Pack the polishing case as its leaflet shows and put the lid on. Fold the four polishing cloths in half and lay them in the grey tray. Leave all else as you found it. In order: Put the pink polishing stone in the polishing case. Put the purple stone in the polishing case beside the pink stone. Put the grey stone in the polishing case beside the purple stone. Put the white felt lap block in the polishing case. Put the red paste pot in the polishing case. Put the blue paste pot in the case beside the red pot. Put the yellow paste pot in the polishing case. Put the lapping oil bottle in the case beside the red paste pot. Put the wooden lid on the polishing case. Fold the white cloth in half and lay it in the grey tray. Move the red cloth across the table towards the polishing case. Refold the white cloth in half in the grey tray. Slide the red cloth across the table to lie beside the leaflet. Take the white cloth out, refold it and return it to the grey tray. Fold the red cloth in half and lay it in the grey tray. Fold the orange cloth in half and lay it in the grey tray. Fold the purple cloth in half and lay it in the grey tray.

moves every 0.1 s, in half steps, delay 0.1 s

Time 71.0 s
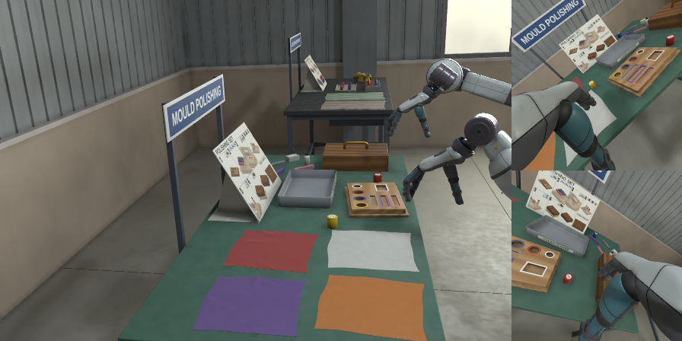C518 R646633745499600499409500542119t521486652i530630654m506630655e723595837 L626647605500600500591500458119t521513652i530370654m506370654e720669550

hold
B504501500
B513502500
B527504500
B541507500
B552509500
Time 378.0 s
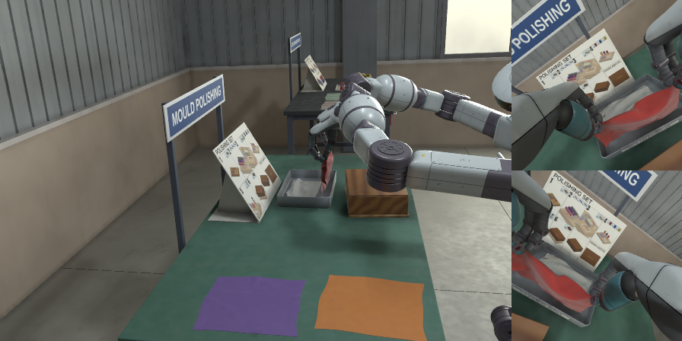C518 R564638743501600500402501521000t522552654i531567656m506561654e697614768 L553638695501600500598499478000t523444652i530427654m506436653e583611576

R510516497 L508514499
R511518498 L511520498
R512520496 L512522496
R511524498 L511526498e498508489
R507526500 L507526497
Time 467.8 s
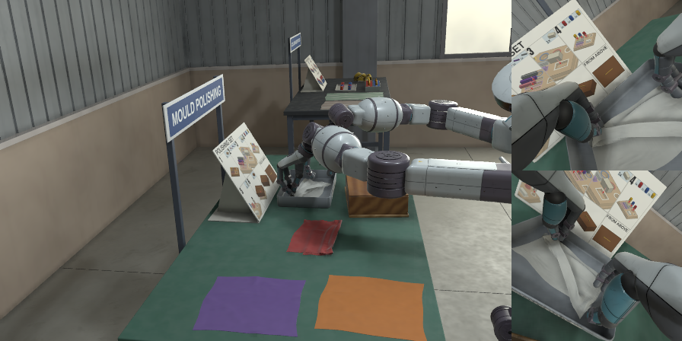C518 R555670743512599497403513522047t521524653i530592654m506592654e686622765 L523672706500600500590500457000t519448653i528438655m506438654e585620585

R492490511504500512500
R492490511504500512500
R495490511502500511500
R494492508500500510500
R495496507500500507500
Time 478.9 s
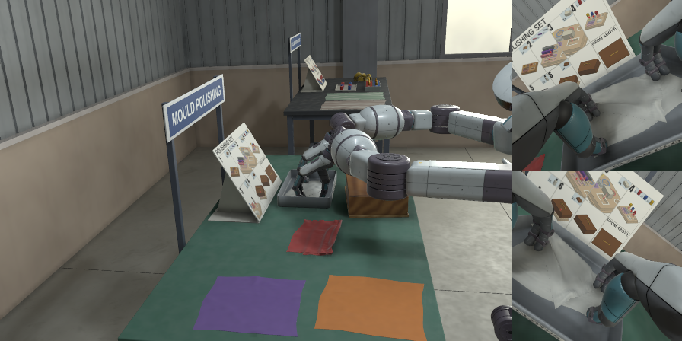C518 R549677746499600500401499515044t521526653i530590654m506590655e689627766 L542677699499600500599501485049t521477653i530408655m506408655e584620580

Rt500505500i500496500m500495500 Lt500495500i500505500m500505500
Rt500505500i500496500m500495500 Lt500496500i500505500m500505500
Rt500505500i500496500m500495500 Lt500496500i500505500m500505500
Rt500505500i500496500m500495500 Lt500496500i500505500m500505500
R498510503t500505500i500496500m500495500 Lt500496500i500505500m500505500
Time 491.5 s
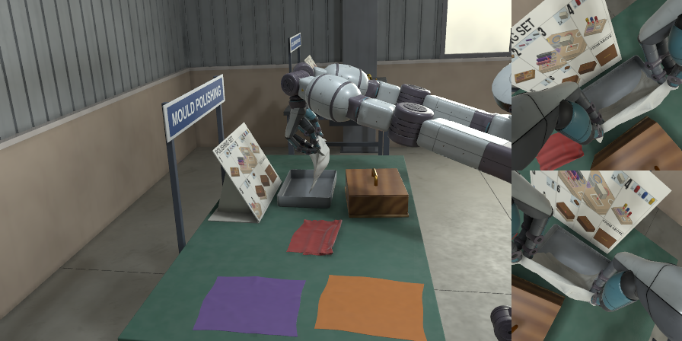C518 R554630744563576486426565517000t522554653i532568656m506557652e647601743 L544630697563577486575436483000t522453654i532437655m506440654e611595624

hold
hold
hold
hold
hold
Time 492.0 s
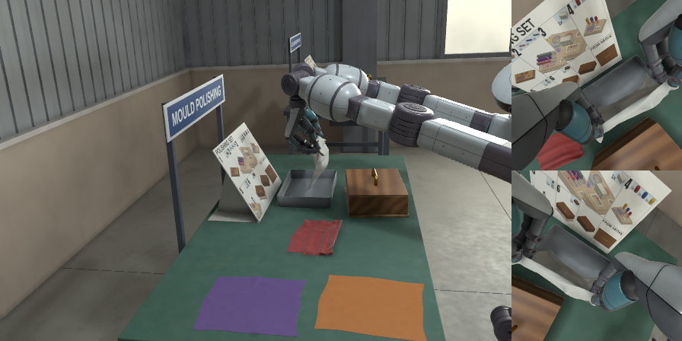C518 R554630744563576486426565517000t522554653i532568656m506557652e648601743 L544630697562577486575436483000t522453654i532437655m506440654e611595624

hold
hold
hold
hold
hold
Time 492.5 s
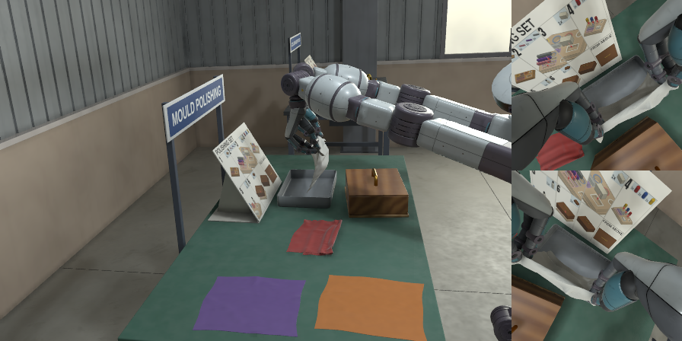C518 R554630744563576486426565517000t522554653i532568656m506557652e647601743 L544630697563577486575436483000t522453654i532437655m506440654e611595624

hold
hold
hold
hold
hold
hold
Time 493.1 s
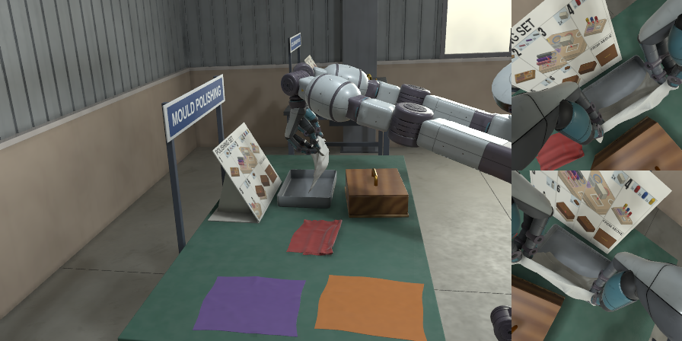C518 R554630744563576486426565517000t522554653i532568656m506557652e647601743 L544630697563577486575436483000t522453654i532437655m506440654e611595624

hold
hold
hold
R503500500500500503500 L500500500500500503500e466492462
R504498498501500506500 L503500500501500506500
R506498499502500511500 L503498495502500511500
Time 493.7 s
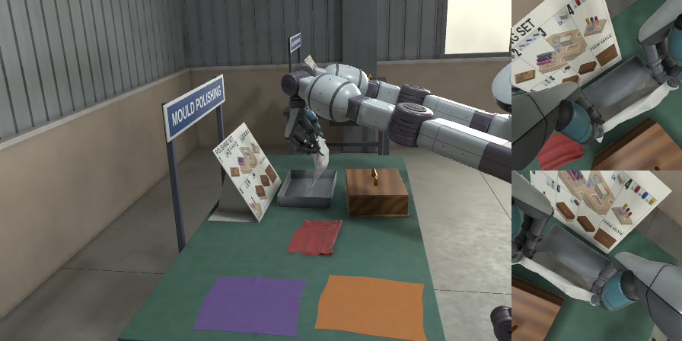C518 R554630744563577486425564517000t522554653i532568656m506557652e648601743 L545630698562577486575436483000t522453654i532437655m506440654e609595622

R508500496502500514500 L508498496505500513500
R513500499505500518500 L510496497506498519500
R516498499504500522500 L514498498505498521500
R517496497504502522500 L514498498507500522500
R517498497504502522500 L514498498507500522500
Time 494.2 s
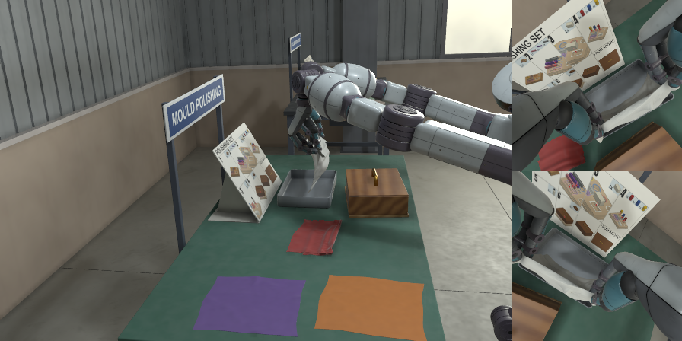C518 R555630743552585489417553519000t521554653i532568656m506557652e657603750 L546630697551585488583448482000t522453654i532438655m506440654e596591601

R515500496504500522500 L512498496507500522500
R514500498504500525500 L513498495507500522500
R514500498504500525500 L514498498507500522500
R515500496504500522500 L516498499507500522500
R515500496504500522500 L514500498506500523500
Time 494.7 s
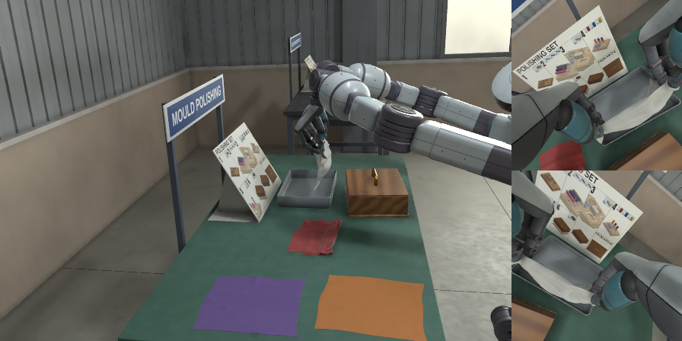C518 R558630743534594493409535521000t521554653i532568656m506557652e671606758 L548630696533594493592466479000t522453654i532438655m506440654e591588587

R514500498504500522500e554510523 L512500496506500523500
R514502498503500524500e559512524 L514500498505500521500
R517500497503500524500e556510522 L514498498505500521500
R515502496504500522500 L514500498505500521500
R514500498503500519500 L511500498503500519500
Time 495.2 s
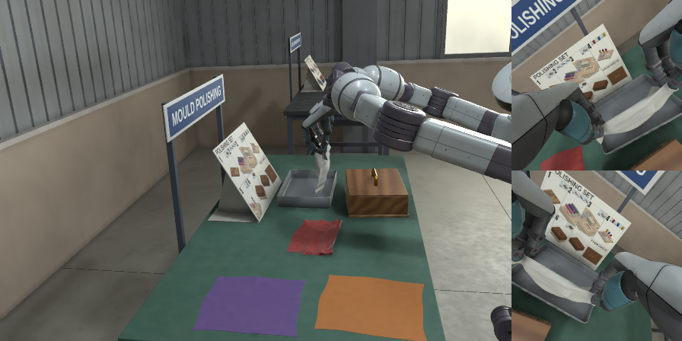C518 R561630742515599497404515522000t521554653i532568656m506557652e684609764 L551630696514599497596485478000t522453654i532438655m506440654e590584578

R510502497503500517500 L508502496504500515500
R508502499502500514500 L507500497504500512500e502484490
R504502498501500508500 L506500499501500508500
R503500500499500504500 L504498501501500506500
hold
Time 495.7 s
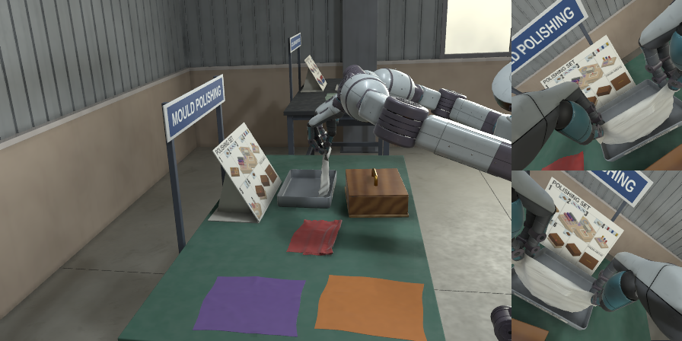C518 R563630742501600500402501522000t521554653i532568655m506557652e693612767 L553630696501600500598499478000t522453654i532438655m506440654e590580574

L498502499
R500500500
hold
hold
hold
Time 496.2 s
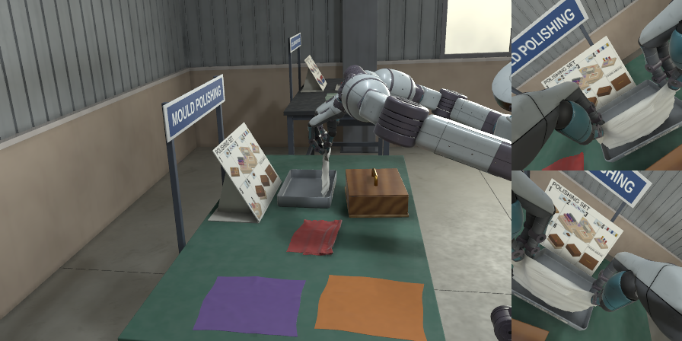C518 R563630742501600499402501522000t521554653i532568655m506557652e693612767 L553630696500600500598500478000t522453654i532438655m506440654e590580574

hold
R500500500502500501500
hold
hold
hold
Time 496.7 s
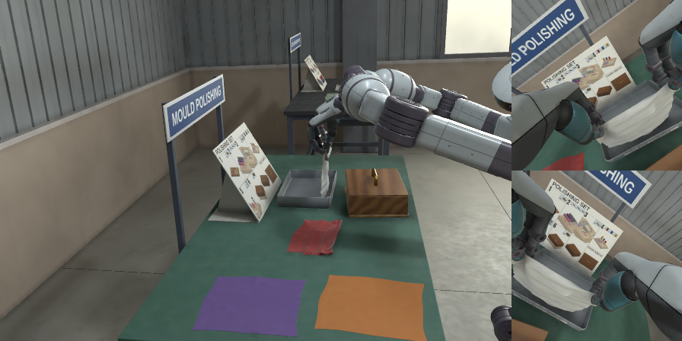C518 R563630742500600500402500522000t521554653i532568655m506557652e694612767 L553630696500600500598500478000t522453654i532438655m506440654e590580574

hold
hold
hold
hold
R511502498 L508504499
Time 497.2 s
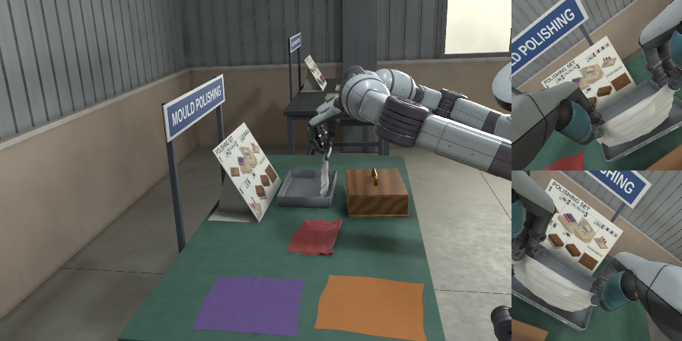C518 R563630742500600500402500522000t521554653i532568655m506557652e694612767 L553630696500600500598500478000t522453654i532438655m506440654e590580574

R519508497 L518508495
R521518495 L521518495
R512526496 L514526498
R493528503 L493530503
R474526506 L474524506
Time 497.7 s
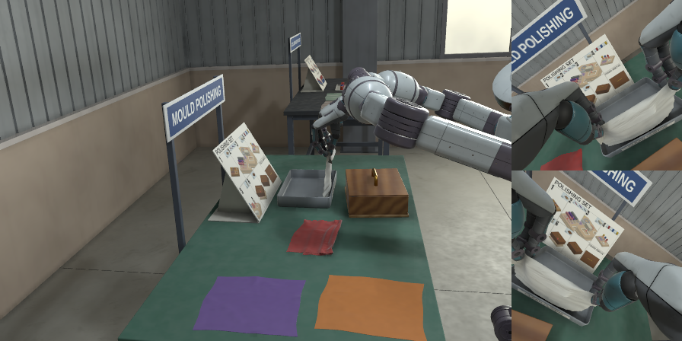C518 R567633741500600500402500522000t521554653i532568655m506557652e697614768 L556633695500600500598500478000t522453654i532438655m506440654e589581573

R463520508 L463518508e498512513
R461518507 L460516509e499510512
R463516508 L463516508
R465518508 L465520508
R467522509 L465524508
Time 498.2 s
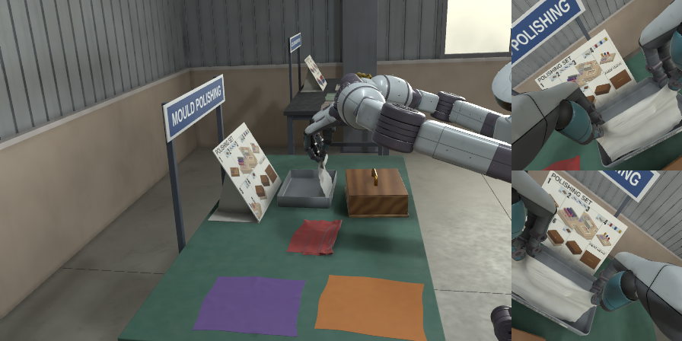C518 R558638742501600500402501522000t521554653i532568655m506557652e691615767 L548638697501600500598499478000t522453654i532438655m506440654e589585576

R465526508e477502494 L467526509
R467526506e482502495 L468526507
R468526507e482504495 L469528505
R471526507e480506493 L469526505e498516513
R471528507 L470526508e500512510
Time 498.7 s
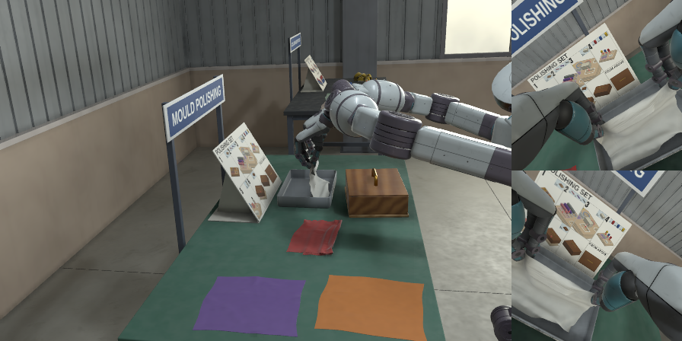C518 R550644744501600500402501522000t521554653i532568655m506557652e685616765 L540645698501600500598499478000t522453654i532438655m506440654e588591579

R471530507 L471528509
R471532507 L474534506
R471530507 L471532507
R471530507 L469528505
R471530507 L471528507
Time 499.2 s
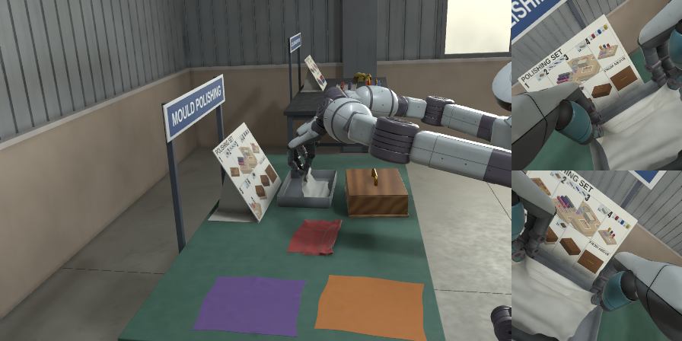C518 R543652746501600500402501522000t521554653i532568655m506557652e680618763 L532652700501600500598499478000t522453654i532438655m506440654e588595582

R472530505 L474528506e498530513
R478524507e489508495 L477524506e496536509
R485518504e489500495 L485518504e494532505
R492506501 L492508501e497520500
hold
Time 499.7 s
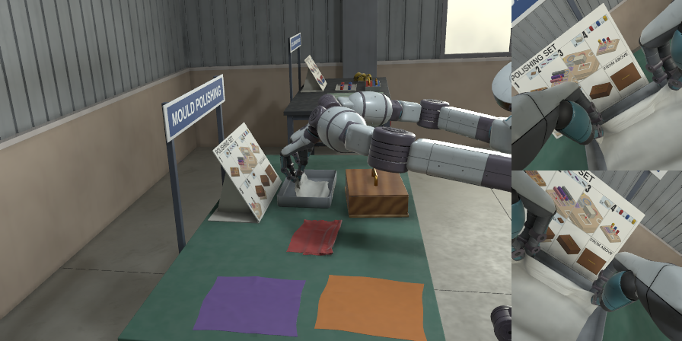C518 R537658748501600500402501522000t521554653i532568655m506557652e675620761 L526658702501600500598499478000t522453654i532438655m506440654e587603585

R500498500
hold
hold
hold
R498510499 L498510499
R497520498 L497520498e496522499
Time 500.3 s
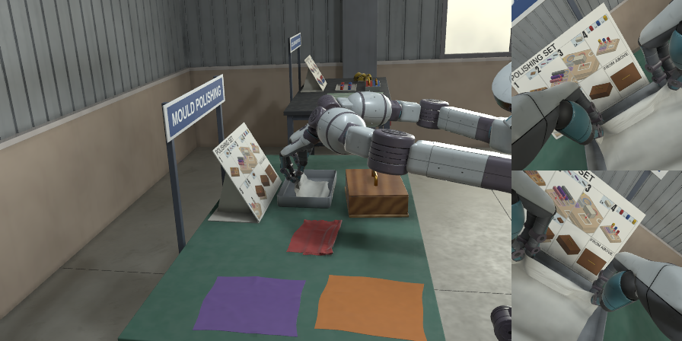C518 R536659748500600500402500522000t521554653i532568655m506557652e675620761 L526659702500600500598500478000t522453654i532438655m506440654e587604585

R501530496 L498528496e494534491
R505530493500502500500 L502528494500502500500e491536491
R516524491500504500500 L513522492
R525514488500504500500 L524516490500504500500
R530506489500504500500 L530508489500504500500
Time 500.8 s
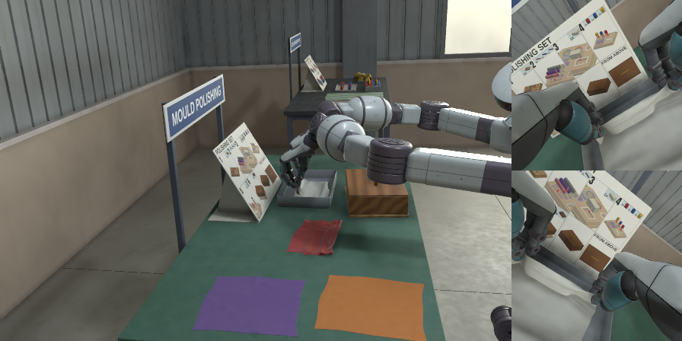C518 R537665746501600500403501523000t521554653i532568655m506557652e676622762 L526664701500600500597500477000t522453654i532438655m506440654e585610583

R531504490500504500500 L531506487500504500500
R530506489498504499500 L530506489500504500500
R531508487 L530508489
R529510491500502500500 L527510490500502500500
R527516492500502500500 L525516493
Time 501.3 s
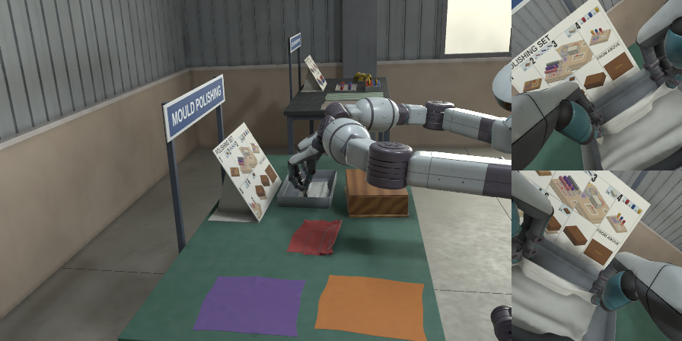C518 R545666743501600500403501526000t521554653i532568655m506557652e682622764 L534666698500600500597500474000t522453654i532438655m506440654e584611577

R518524495 L513524495e498504489
R507530497 L506530499
R500534500e506504502 L500532500
R497532500499500502500 L500532500
R500524500 L498524499
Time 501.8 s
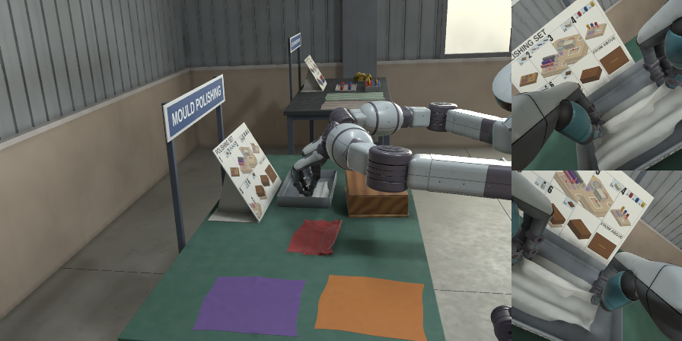C518 R548672742501600500404501527000t521554653i532568655m506557652e686624765 L537672697500600500596500473000t522453654i532438655m506440654e583613575

R500516500 L500516500
L500508500
hold
hold
hold
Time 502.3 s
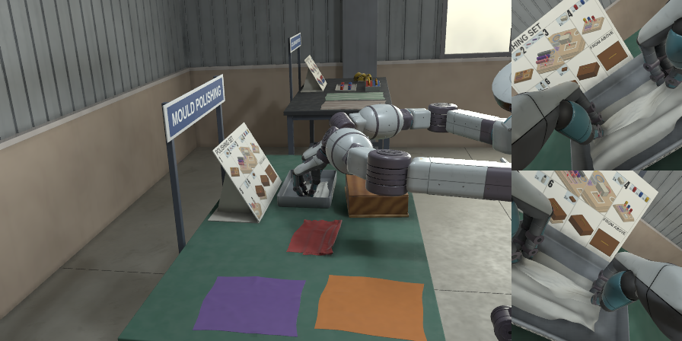C518 R548676742500600499404500527000t521554653i532568655m506557652e686625765 L537676697500600500596500473000t522453654i532438655m506440654e583615575

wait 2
R497506500502500501500 L500504500500502503500
R494510501 L499508502
R496510499 L497510500
R497506500 L497506500
L500504500
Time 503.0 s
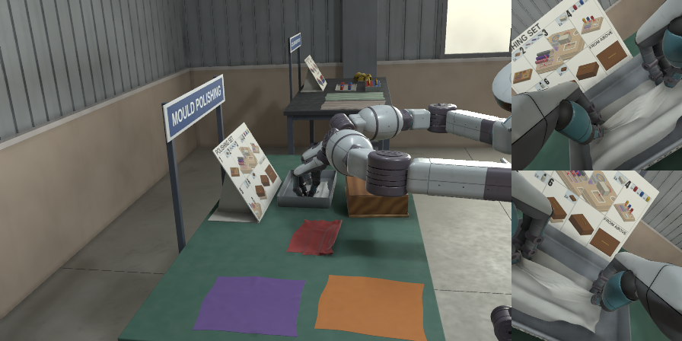C518 R548677742499600500404499527000t521554653i532568655m506557652e686625765 L537677697498600500596502473000t522453654i532438655m506440654e583616575

R500504500
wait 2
Rt503522491
Rt502512494i498490495m500504500 Lt502484494i497508497m500499499
Rt500491499i498508499m499523504 Lt500505498i499487501m499481501
Rt501478501i498523500m499534505 Lt500522500i499475501m500466503
Rt501470502i499522500m500527503 Lt501526500i499471499m500473501
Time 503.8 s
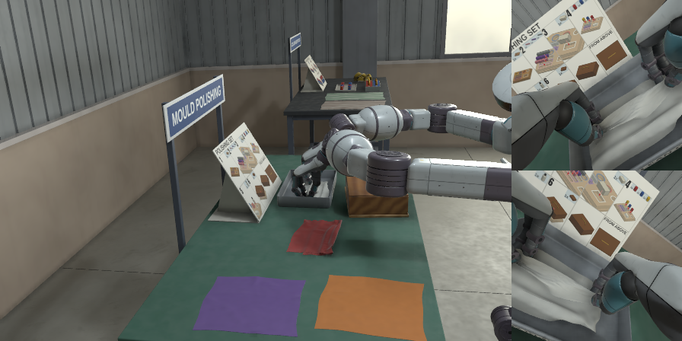C518 R548677742499600500404499527000t521550652i530572654m506568654e686626765 L537677697499600500596501473002t521454652i530433655m506429654e583616575

Rt500478501i499519499m501521499 Li500474498m500481499
R499504502t499490500i499510499m501514498 Lt500508500i499489499m500489499
Rt499495500i499507499m500511499 Li500498500m500493499
Rt499495500i500503500 L500504500m500495500
Ri500500499m500503500 Lt499503500i500502500
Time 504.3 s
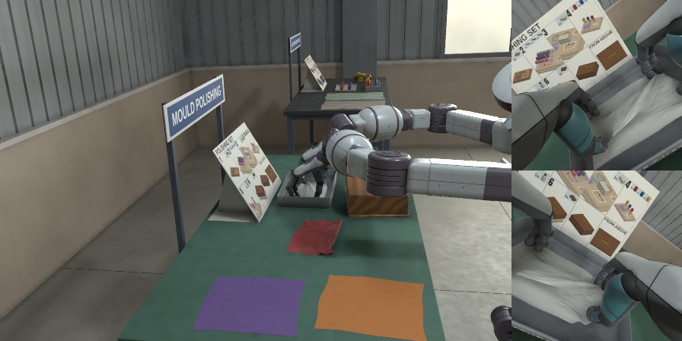C518 R548677742499600500404499527050t521526653i529597654m506597653e686626765 L537677697499600500596501473051t522476653i530405654m506404653e583616575

Rt500507499i500499500 Lm500498500
Rt501517497i500492500m500496500 Lt500498500i500501500
Rt502525495i500487499m500493500 L500502500t500490499i500505499m500502500
Rt502520495i500487498 Lt501483497i500510498m500505500
Rt499484503i500501501m500498501 Lt501481496i500511498m500506499
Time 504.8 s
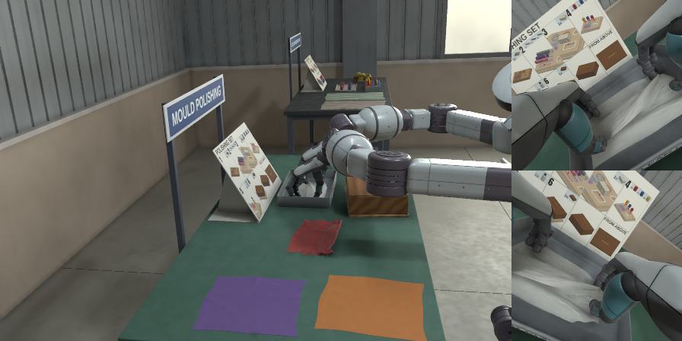C518 R548677743499600500404499527025t523545650i529588653m506592653e686626765 L537677697499600500596501473044t522471652i530410654m506403653e583616575

Rm499500502 L499502502t501491499i500506500m500505500
Ri501507503 L500502500t500500501i500501501
Ri501504501 L500504500t499505502m500502501
Ri500501500 Lm500502501
Lt499504502
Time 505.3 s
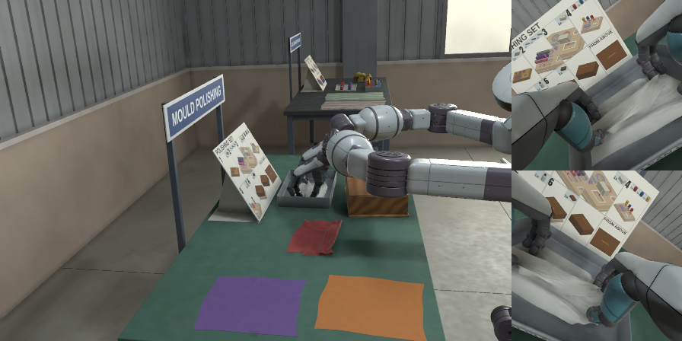C518 R548677742499600500404499527046t521526653i530593655m505591655e686626765 L537678697498600500596502473027t522460651i530417654m506410654e583616575

Rt500498500i500499499 Lt499504501i500499500
Rm501501500
Ri500499500 Li500499501
Lt500503501
R500504500 L500504500t500503501
hold
Rm500502500 L500504500
hold
Rt501499500
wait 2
R497502500m499501500 L500502500
hold
L499504502
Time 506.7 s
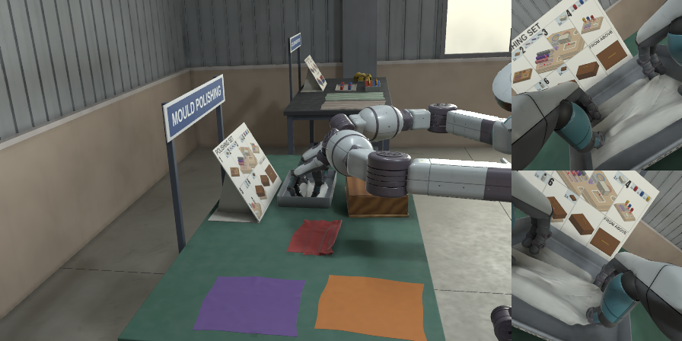C518 R548677742499600500404499527046t522525653i530591655m506592654e686626765 L537677697499600500596502473031t522464653i530416655m506411654e583616575

R500504500
Rm500500501
hold
L500502500
Rm501500500
hold
R500502500t499500500
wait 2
R499496502
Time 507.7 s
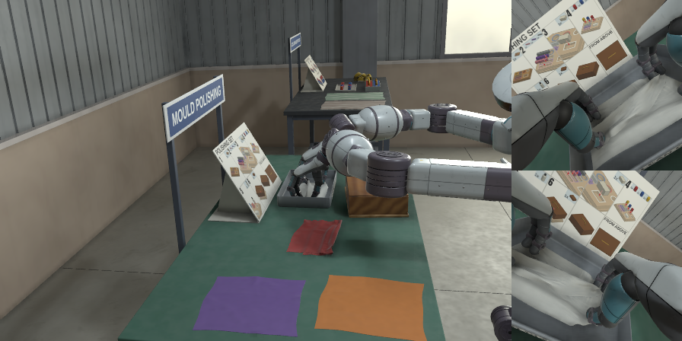C518 R548677742499600500404499527046t521524653i530591655m506591655e686626765 L537677697499600500596501473031t521465653i530416655m506411654e583616575

R499490502
R496484502
R497482500
L500504500
hold
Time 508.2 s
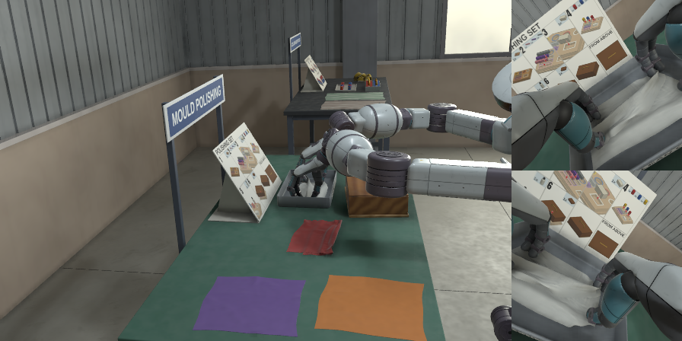C518 R547674743499600500404499527047t521524653i530591655m506591655e685625765 L537677697499600500596501473031t521465653i530416655m506411654e583616575

hold
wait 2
R497498500t500502500i500498500m500498500
R496498499t500505500i500494500m500495500
R494496498t500508500i500491500m500491500
R492496497t500510500i500490500m500490500
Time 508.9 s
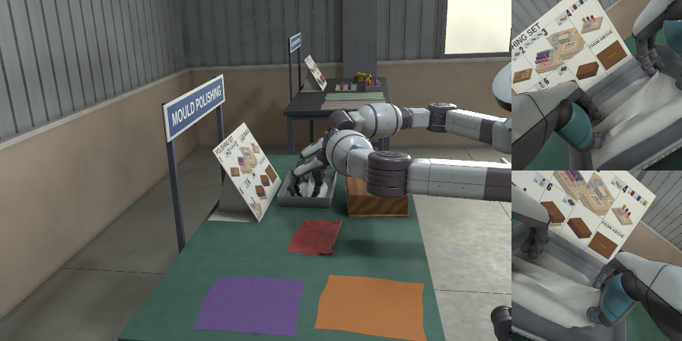C518 R547674742499600500404499527040t521527653i530587655m506588655e685625765 L537677697499600500596501473031t521465653i530416655m506411654e583616575

R491492499t500511500i500490500m500489500
R490492498t500510500i500494500m500495500
R488494496t500505500i500494500m500495500
R486496495t500503500m500496500
R488500496i500498499m500499499
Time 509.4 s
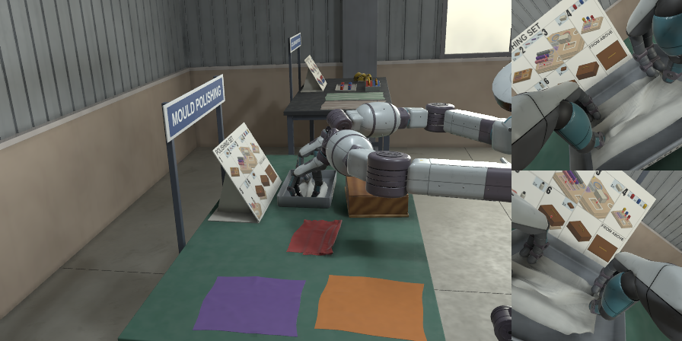C518 R544672742499600500404499527014t521541653i530575655m506576655e683625764 L537677697499600500596501473031t521465653i530416655m506411654e583616575

R490500498t501509498i500493498m500497499
R491502499t500502500i500499500m500499500
R494502498t500505499i500497500m500498500
Rt501511497i500493498m500496499
Rt501513496i500491497m500495498
